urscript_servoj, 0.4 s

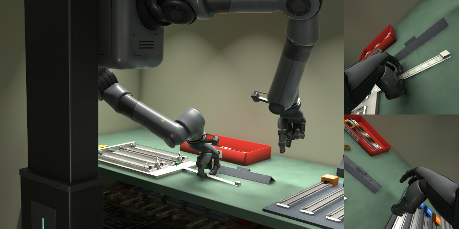R joints 50 92 -100 116 3 -22 93, 481 -324 993, -1 0 -100, 99 16 -1, 46, tips 17 4 122, 27 89 124, 6 44 75, -13 40 66. L joints 31 11 -90 83 -5 -82 105, 400 -85 862, -1 5 -100, -99 -14 0, 5, tips 17 -30 107, 25 -59 109, 6 -44 68, -13 -40 60. Torso joints 856. Base. Camera -889 -1035 1331, 75 64 -16, 65 -76 2
servoj([0.8772, 1.5992, -1.7472, 2.0318, 0.0575, -0.3897, 1.6280]) # right
rq_move(132) # right
set_thumb([0.017, 0.004, 0.122]) # right
set_index([0.027, 0.089, 0.124]) # right
set_middle([0.006, 0.044, 0.075]) # right
set_ring([-0.013, 0.040, 0.066]) # right
servoj([0.5491, 0.1864, -1.5706, 1.4416, -0.0825, -1.4373, 1.8316]) # left
rq_move(242) # left
set_thumb([0.017, -0.030, 0.107]) # left
set_index([0.025, -0.059, 0.109]) # left
set_middle([0.006, -0.044, 0.068]) # left
set_ring([-0.013, -0.040, 0.060]) # left
set_torso([0.856])
set_base([0.000, 0.000, 0.0000])

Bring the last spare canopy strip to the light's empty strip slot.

set_thumb([0.017, 0.004, 0.123]) # right
set_index([0.028, 0.088, 0.124]) # right
set_middle([0.006, 0.044, 0.074]) # right
servoj([0.5500, 0.1797, -1.5702, 1.4388, -0.0817, -1.4411, 1.8303]) # left
rq_move(255) # left
set_thumb([0.018, -0.033, 0.106]) # left
set_index([0.025, -0.055, 0.107]) # left
set_middle([0.006, -0.045, 0.065]) # left
set_ring([-0.013, -0.041, 0.059]) # left
set_base([0.000, 0.000, -0.0002])
